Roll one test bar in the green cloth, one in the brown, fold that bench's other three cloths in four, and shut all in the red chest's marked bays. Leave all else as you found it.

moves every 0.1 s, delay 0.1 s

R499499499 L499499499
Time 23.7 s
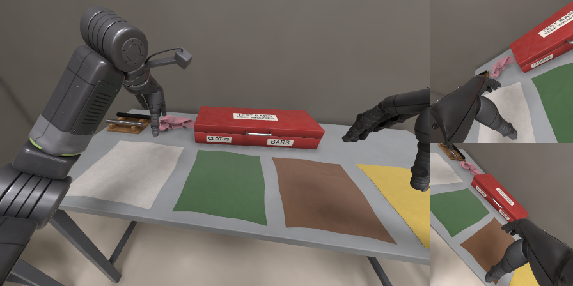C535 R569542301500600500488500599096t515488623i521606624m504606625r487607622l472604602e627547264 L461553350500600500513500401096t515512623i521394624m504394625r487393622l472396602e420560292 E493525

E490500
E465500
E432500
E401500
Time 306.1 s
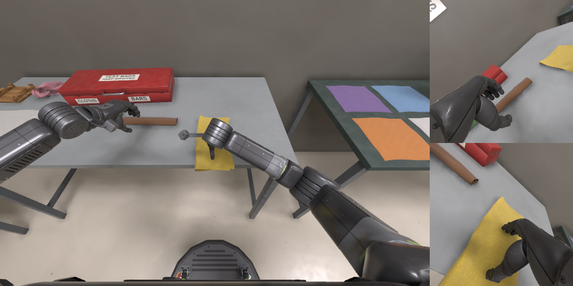C550 R497631354500600503499497600096t516491623i521606624m504606625r487606622l472604602e567604295 L421604361509594533476534409050t515486624i521421625m504421625r488420622l472418609e368572258 E500549

hold
Rt501501500
Rm500499501
hold
hold
hold
Rm500498500
hold
hold
Rm501499500
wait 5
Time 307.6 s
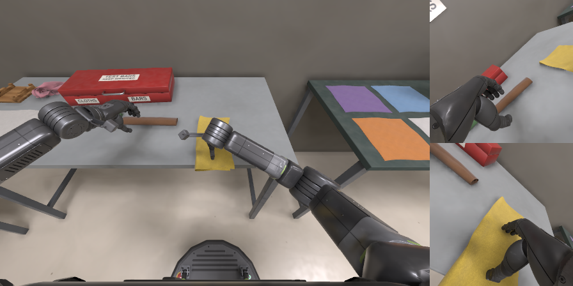C550 R497631354500600502500498600096t516491623i521606624m504606625r487606622l472604602e567604295 L421604361509594533476534409050t515486624i521421625m504421625r488420622l472418609e368572258 E500549

Rm500499501
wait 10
Rm500499500
Rm500499500
Rm500499500
Rm501500500
Rm501500500
Rm500500501
hold
R501503497
R502504495
R502504493m500499500
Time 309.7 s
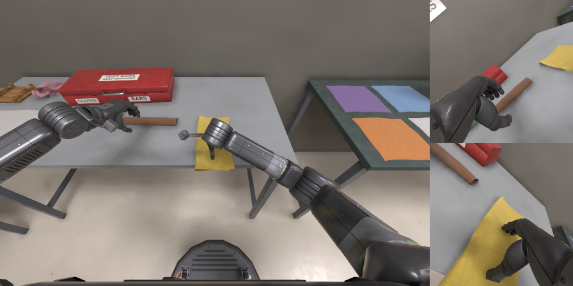C550 R497631353500600503500497600096t516492623i521606624m504607626r487607622l472604602e567604295 L421604361509594533476534409050t515486624i521421625m504421625r488420622l472418609e368572258 E500549

R502503492
R501498493501500500500m500497500
R501492494502500500500
R501486495503499500500t499500500m500499500
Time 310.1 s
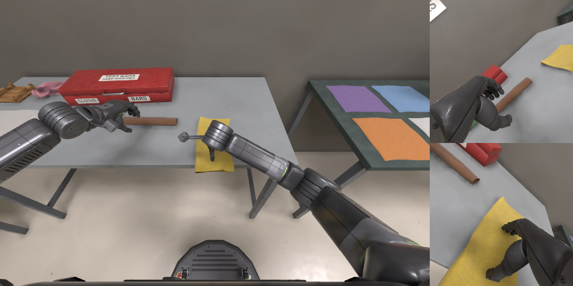C550 R497631351500600503499497600096t516492623i521606624m504607625r487606622l472604602e568605294 L421604361509594533476534409050t515486624i521421625m504421625r488420622l472418609e369572257 E500549

R501482493505498500500t499497501
R500484482508498500500t499496500m500501500
R499488471512497500500e510505493
R498492464515497501500e512508490
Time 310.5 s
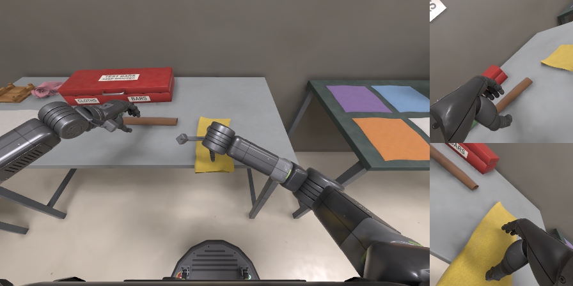C550 R497625347500599510497490599096t516489623i521606624m504606625r487607622l472604602e569605293 L421604361509594533476534409050t515486624i521421625m504421625r488420622l472418609e369572257 E500549

R498495462516497501500
R498500469514496501500
R500504478512497501500
R501508484511498501500
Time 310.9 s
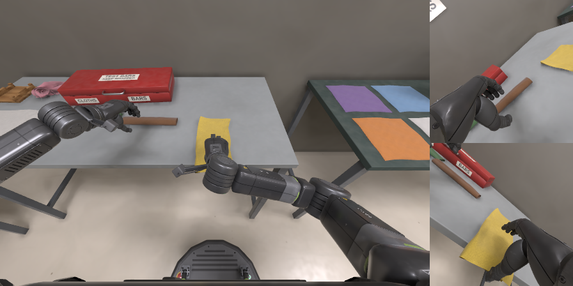C550 R496622333498594533493467594096t515488623i521606624m504606625r487606622l472604602e575609288 L421604361509594533476534409050t515486624i521421625m504421625r488420622l472418609e368572258 E500549

R501511486512497501500
R501512489512497501500
R501514491512498502500i500499500m500499500e509505489
R501516493514499502500e508505489
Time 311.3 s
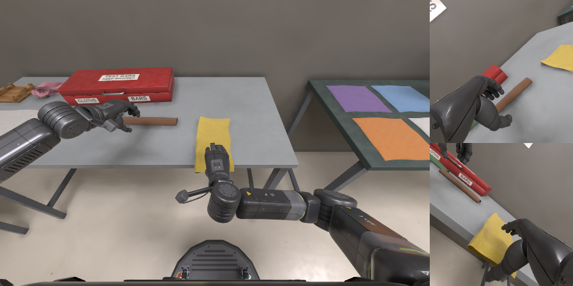C550 R496626328495587549490451586096t515488623i521606624m504606625r487606622l472604602e579613282 L421604361509594533476534409050t515486624i521421625m504421625r488420622l472418609e368572257 E500549

R501518494516499502500t500501501m500498500r500498500l500499501
R501516495517499502500
R501514497517499503500t500505501i500496501m500498500l500498501
R501510501518499503500t500503501m500500499r500496500l500498501
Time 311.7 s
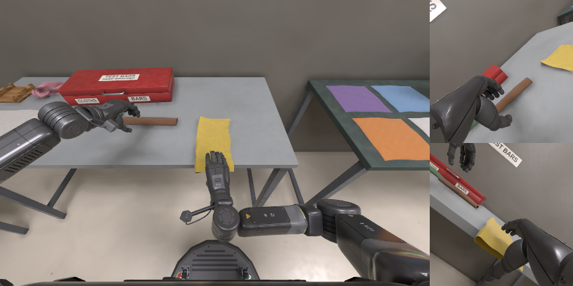C550 R496633326492573568490432573096t515489623i521605624m504605625r487605622l472603603e582616277 L421604361509594533476534409050t515486624i521421625m504421625r488420622l472418609e368572258 E500549

R500505504518499502500t500509502i500491502m500497500r500492500l500495503
R500503508516499502500t500502500i500497500m500498500r500499500l500501499e495501502
R500502510514500502500t500505500i500496500m500493501r500497500l500499501e494499505
R501500511510500502500t500502499i500497499m500490500r500496500l500495502
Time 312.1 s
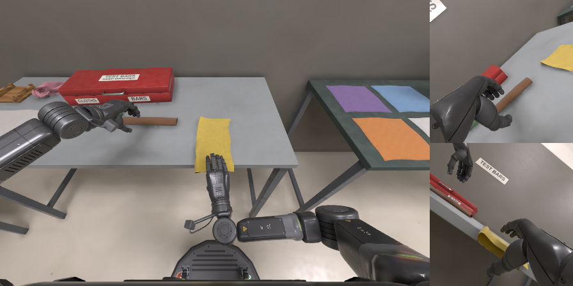C550 R495636328488553584492415552088t515496625i521597626m504602625r487599622l472600605e582617275 L421604361509594533476534409050t515486624i521421625m504421625r488420622l472418609e368572258 E500549

R501499509507500502500t500506500i500494500m500493500r500494500l500495503
R501498507505500501500m500496500r500491500l500495503
R501497505503500500500t499506500i500495500m500495500r500494500l500493503
R502497503502500500500i500495500l500491502
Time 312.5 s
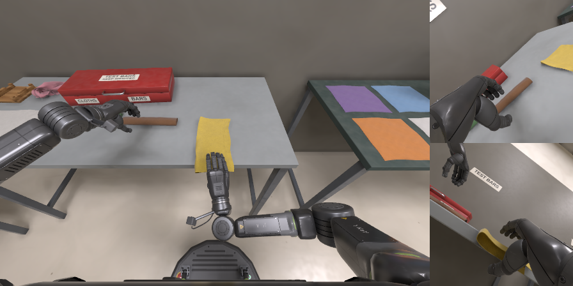C550 R495635332487542590494409541077t516501625i521592625m504593625r487593622l472596607e580617276 L421604361509594533476534409050t515486624i521421625m504421625r488420622l472418609e368572258 E500549

R502497500t500506500i500495500m500493500r500496500l500495501
R502497498t500509500i500495500r500496500l500495500
R501497497t500506500i500495500m500493500r500494500l500495500
R501497497i500495500l500495500
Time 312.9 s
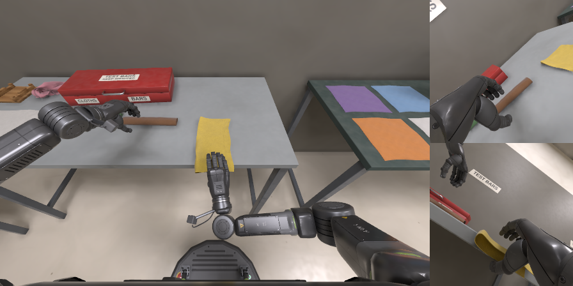C550 R496634333487540591494408540062t515508625i521585625m504586625r487587622l472586609e580617277 L421604361509594533476534409050t515486624i521421625m504421625r488420622l472418609e368572258 E500549

R501497497t500505500i500495500m500495500r500493500l500495500
R501496497499500500500t500503500i500495500m500495500l500495500
R501496497498500500500t500505500i500495500m500495500r500495500l500495500
R501496498497500500500i500495500m500495500r500495500l500495500
